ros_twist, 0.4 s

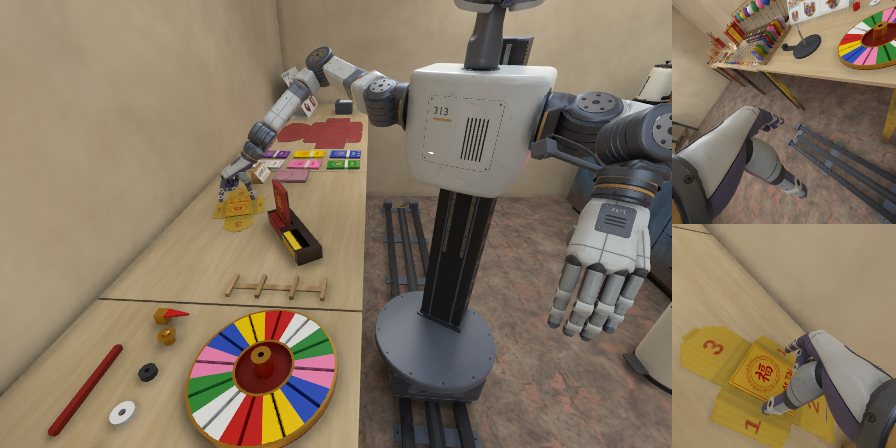R 304 -642 39, 9 1 -100, 74 -67 7, 61, tips 16 -5 125, 15 98 126, 6 44 74, -10 39 65, -21 39 59. L 430 259 192, 0 -1 -100, -100 0 0, 96, tips 15 12 123, 21 -104 125, 4 -106 125, -12 -107 121, -28 -103 103. Base. Camera 869 190 525, -68 -50 -54, -58 82 -4

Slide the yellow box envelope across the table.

right_twist: {linear: {x: -0.019, y: -0.009, z: 0.023}, angular: {x: 0.02, y: 0.00, z: 0.54}}
right_gripper: {position: 0.056}
right_thumb: {thumb_x: 0.001, thumb_y: -0.003, thumb_z: 0.000}
right_index: {index_x: 0.000, index_y: 0.005, index_z: 0.000}
right_middle: {middle_x: 0.000, middle_y: 0.000, middle_z: 0.000}
right_ring: {ring_x: 0.000, ring_y: 0.000, ring_z: 0.000}
right_little: {little_x: -0.001, little_y: 0.000, little_z: 0.003}
left_twist: {linear: {x: 0.000, y: 0.000, z: 0.000}, angular: {x: 0.00, y: 0.00, z: 0.00}}
left_gripper: {position: 0.096}
left_thumb: {thumb_x: 0.000, thumb_y: 0.000, thumb_z: 0.000}
left_index: {index_x: 0.000, index_y: 0.000, index_z: 0.000}
left_middle: {middle_x: 0.000, middle_y: 0.000, middle_z: 0.000}
left_ring: {ring_x: 0.000, ring_y: 0.000, ring_z: 0.000}
left_little: {little_x: 0.000, little_y: 0.000, little_z: 0.000}
cmd_vel: {linear: {x: 0.000, y: 0.000}, angular: {z: 0.000}}
